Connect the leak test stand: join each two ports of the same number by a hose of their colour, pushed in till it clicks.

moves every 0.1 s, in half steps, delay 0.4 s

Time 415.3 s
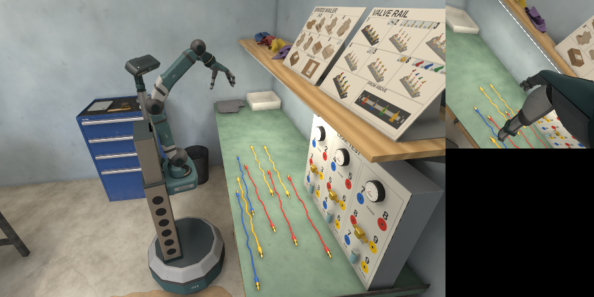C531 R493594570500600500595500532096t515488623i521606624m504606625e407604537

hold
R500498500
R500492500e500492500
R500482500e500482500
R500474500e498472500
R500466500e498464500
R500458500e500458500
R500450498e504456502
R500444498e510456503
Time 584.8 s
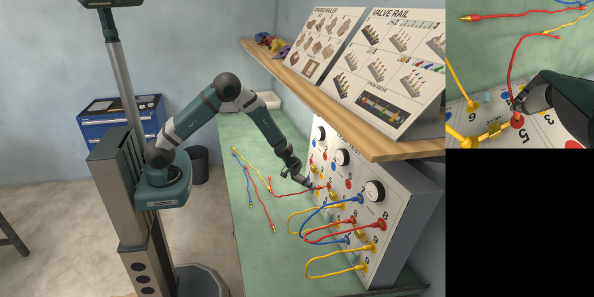C531 R588676452575552460489571570000t515537626i516554626m507545562e500559446

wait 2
R502504498
R504504498
R506504498
R506504498
R504504500
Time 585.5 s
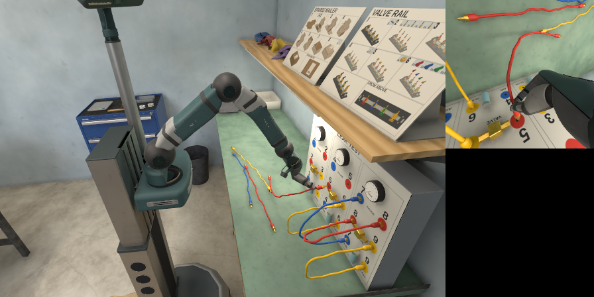C531 R589676453575552459490570571000t515537626i516554626m507545562e501559446

R506502500
R506502502
R506500502
hold
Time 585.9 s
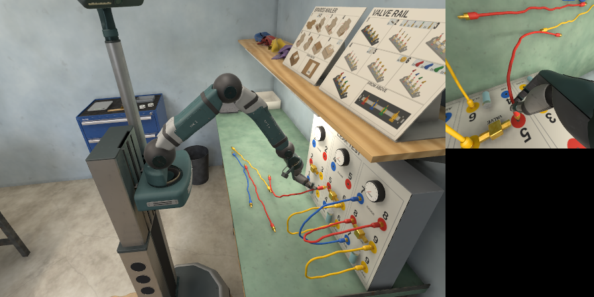C531 R590677452575552459490570571000t515537626i516554626m507545562e501560445

R502498504
R502498504
R504496506
R506496506
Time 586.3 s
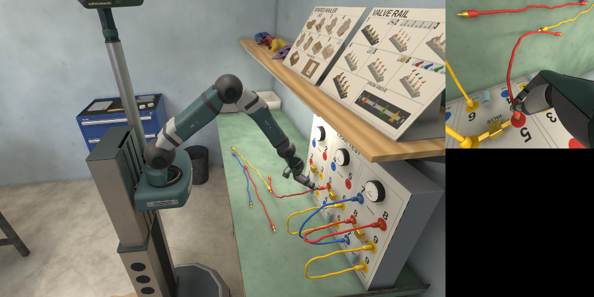C531 R591677452575552459490570571000t515537626i516554626m507545562e502560446

Rt502526490i504478490
R504500502t503530488i505474488
Rt503534485i506471485
Rt504537482i507467482
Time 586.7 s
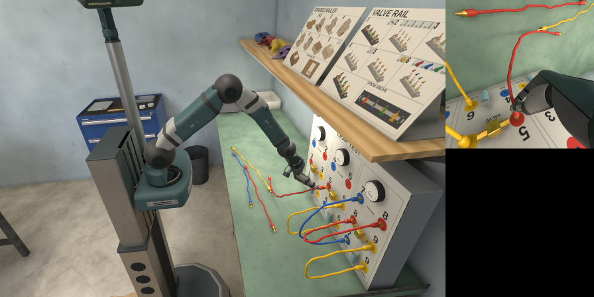C531 R591676453575552459490570571000t515537626i516554626m507545562e502560446

Rt504540479i507464479
Rt505543476i508461476
R508502501
R512502501
R516502501
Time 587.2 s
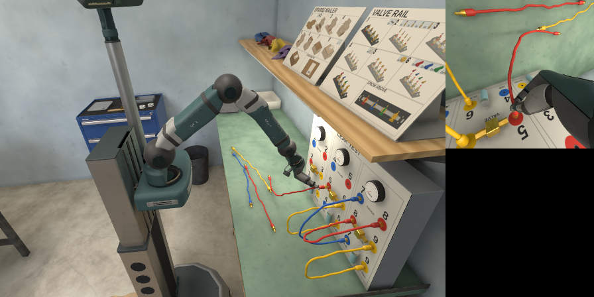C531 R592676454575553459490570571000t515537626i516554626m507545562e501560446

R520502503i508461476
R520502503
R520500503
R524500504
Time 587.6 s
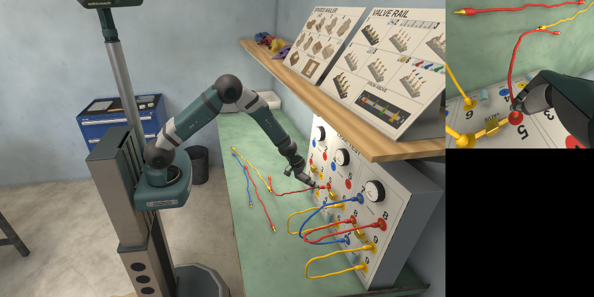C531 R592676454574553459490570571000t516538626i517554626m507545562e502560446

R528502504
R528502504
R530500504
R524500504
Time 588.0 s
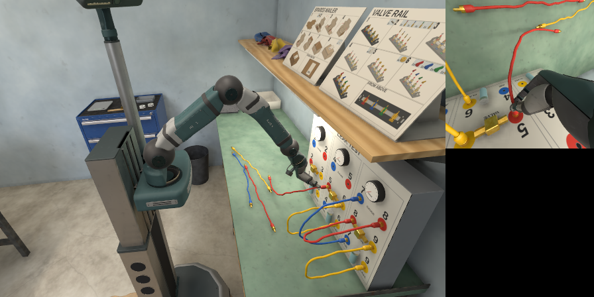C531 R594676454574553459489570571000t516538626i517554626m507545562e503562446

hold
hold
hold
hold
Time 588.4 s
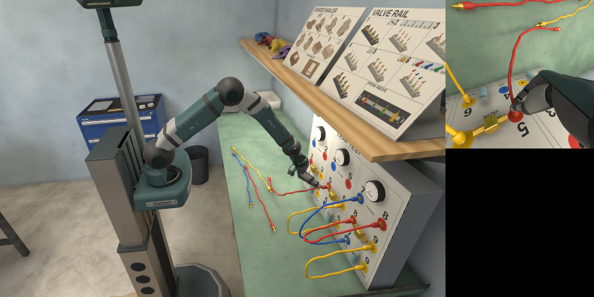C531 R596676454574553459489570571000t516538626i517554626m507545562e504563446

hold
R514500503t504539479i507464479m500499501
R506500504t502521490i503482491m500499505
R500498504500498496500t500495498i500507499m500499506
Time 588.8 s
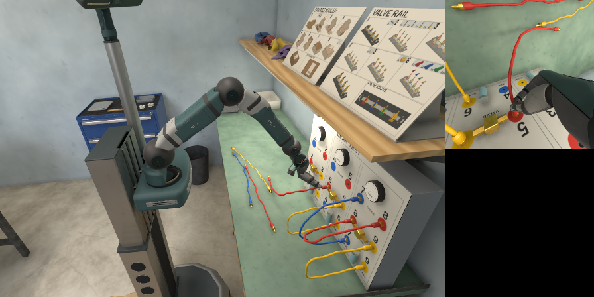C531 R596676454574554459489570571000t516538626i517554626m507545562e504563446

R494492506t500484499i499518500m500499508
R481480519500494498500t499482499i499520499m500500504
R462474535502496500500t499486500i499515500
R450468554520518503500t499495500i499505500m500500502
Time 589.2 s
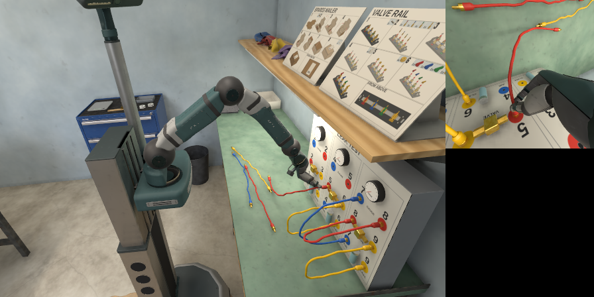C531 R595676454574553459489570571000t516537625i516554626m507544565e503562446

R443472568538544505500m500500504
R443490576551558508500i500499500
R445510578553562510500i500499500
R449526578555562512500
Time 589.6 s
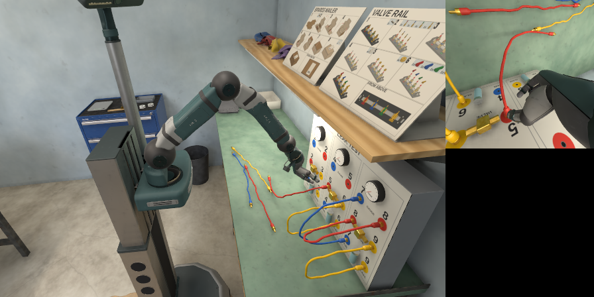C531 R590671459575553461489569572023t515521624i515573625m507544571e500558447

R451532576555562512500
R453536576555562514500
R453536574555560516500
R453536572555560516500
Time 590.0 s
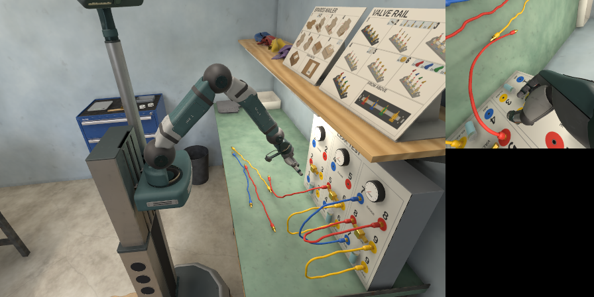C531 R578671474554572456520540589023t515521624i515573625m507544575e493553452

R453540570555560518500
R455544567556558520500
R456546563556558522500
R456552559556558522500
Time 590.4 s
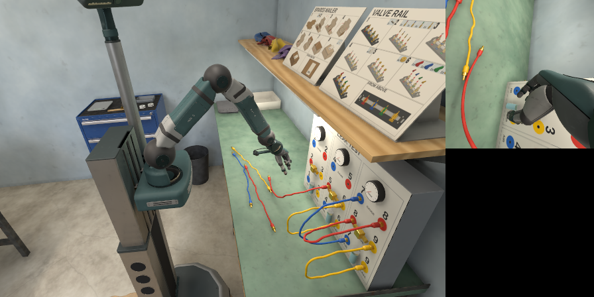C531 R568678489529591469556510582023t515521624i515573625m507544575e493554458

R460560555556556522500
R465568545554556524500
R471574536550554524500
R479570522541544519500
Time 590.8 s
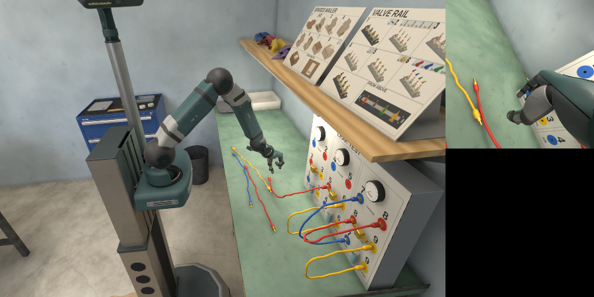C531 R559686501510599495582494557023t515521624i515573625m507544575e494559464

R487564513529532514500
R494550506517516507500
R498536502
R500518500
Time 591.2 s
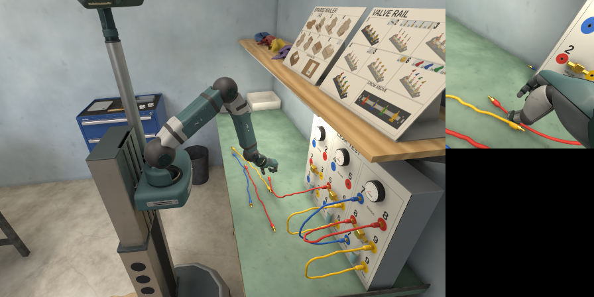C531 R551701513498594534599497514023t515521624i515573625m507544575e499569472

R500506498500500500500
R500502498
hold
hold
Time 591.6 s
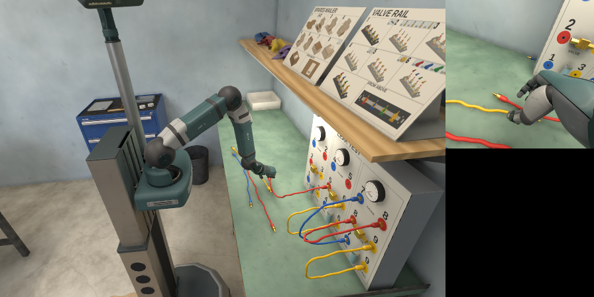C531 R550710515499590544600500503023t515521624i515573625m507544575e502579475

R508506505502500500500t500505500i500495500
R517512511502502500500
R523524516504504500500t500505500i500495500
R527534518504504500500t500504500i500494500
R519544513504502500500t500504500i500495500
R510544505502502500500t500504500i500494500
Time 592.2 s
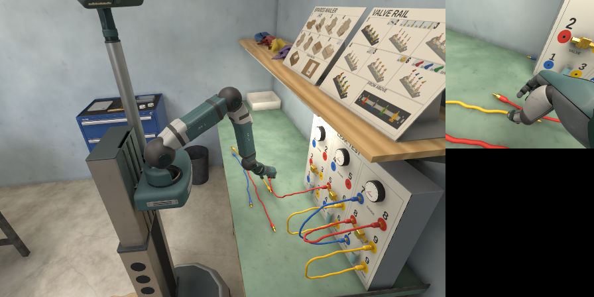C531 R550710515499590544600500503021t515522624i515572625m507544575e503580475

R504534502t500504500i500494500
R502522500t500504500i500494500
Rt500504500i501494500
R500506498502502500500t500505500i501494500
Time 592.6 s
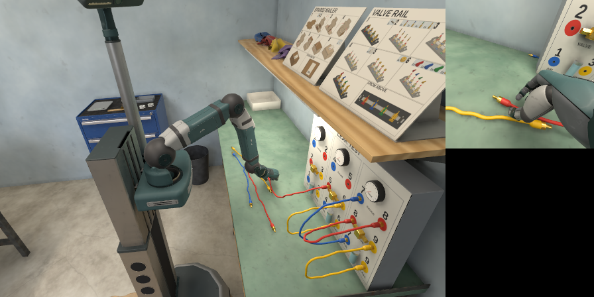C531 R555717519500588547600500501011t515528624i515564626m507544575e505587477

R500506496510508499500t500505500i501494500
R500508494520516499500t500505500i501494499
R498510494534524498500t499506500i501493499
R495512492544530497500t499507499i501493498
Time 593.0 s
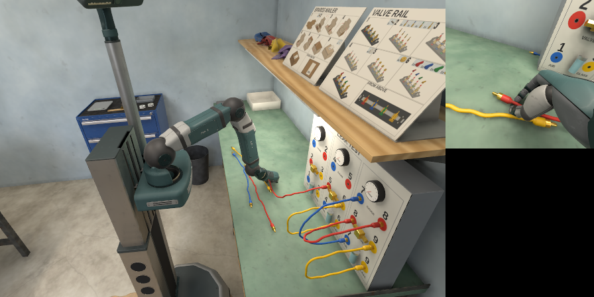C531 R555720519500588547600500500004t516532625i516557626m507544575e506592478

R495514492552530492500t499506499i500497499
R495514492553526490500t499508498i501492498m500500499
R496514494545520491500t500512496i502489496m500500497
R498512496535514491500t500515495i502486495
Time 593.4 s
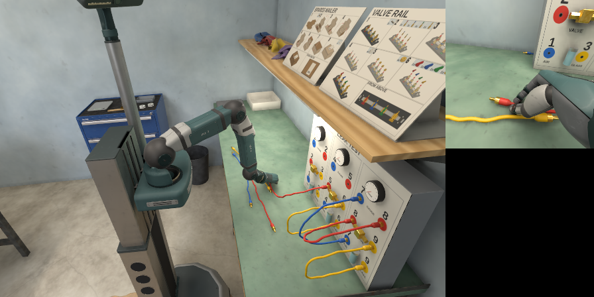C531 R555721518508579561599500487000t516535625i516554626m507544575e507595478

R500508498520506495500m500500497
R500506498508502497500m500500497
Rm500500497
Rt500513496m500500497
